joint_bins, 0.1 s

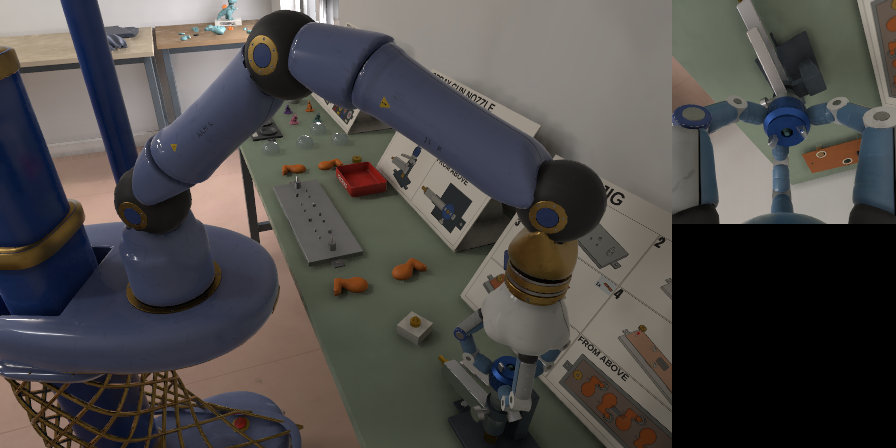R joints 12 41 -20 73 14 69 1, 564 -230 136, 0 0 -100, 83 -56 0, 36, tips 0 -25 132, 24 18 133, -21 7 133. Torso joints 477. Base. Camera 392 -609 605, -7 83 -55, 100 7 -1

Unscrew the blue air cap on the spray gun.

134 127 137 128 122 128 90 37 128 128 128 129 127 128 128 129 128 128 128 128 128
